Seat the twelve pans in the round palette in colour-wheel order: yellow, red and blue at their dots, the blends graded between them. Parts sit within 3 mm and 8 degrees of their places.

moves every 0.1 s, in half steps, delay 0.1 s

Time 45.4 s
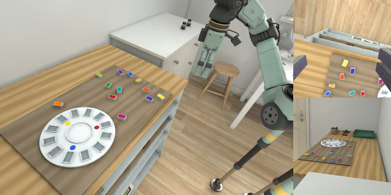C542 R563584390500600500467500406120e634559433

hold
B501502499
B504505497
B509511494
B514517491
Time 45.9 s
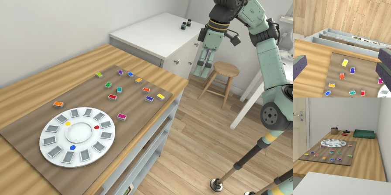C542 R562583390500600500467500406120e633559433

B519523489
B523527487
B527532484
B529536481
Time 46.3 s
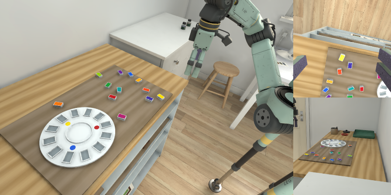C542 R551584388500600500463500407120e623559427

B532538480
B534540479
B536542478
B536543477
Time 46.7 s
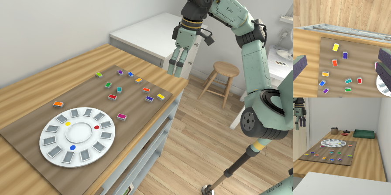C542 R535584385500600500457500410120e610559421

B537544477
B536543477
B535541478
B532538480
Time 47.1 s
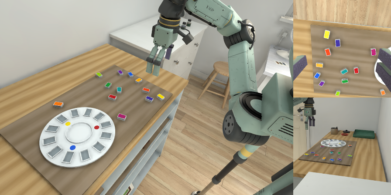C542 R520584384500600500452500412120e599559416

B530536481
B527533483
B523528486
B520524488
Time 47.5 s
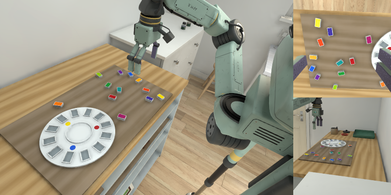C542 R505584384500600500447500415120e584559410

B515519490
B511514493
B506508496
hold
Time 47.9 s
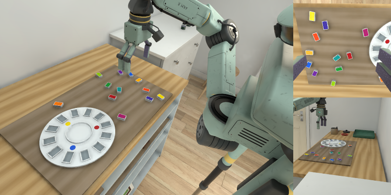C542 R499584384500600500445500416120e578559409

hold
hold
hold
hold
R508504502500502500460
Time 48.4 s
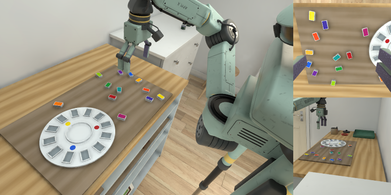C542 R500584384500600500445500416120e579559409

R517508506500502500460
R532520512500504500460
R544534520500506500460
R552550522500508500460
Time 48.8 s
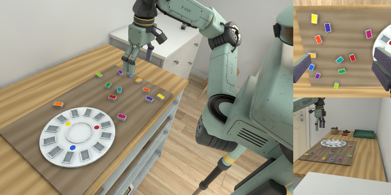C542 R506588386500600500443500418101e585563410

R555564522500508500460e566544507
R556576523498508499460e571550506
R556580523498510499460e572554501
R556582523500510500460e578540487
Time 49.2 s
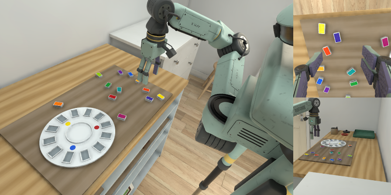C542 R517603391500600500438500422064e600573411

R556586523500508500465e584528474
R553576520500508500500e574530475
R549566520500508500500e562538479
R537546516e548516475
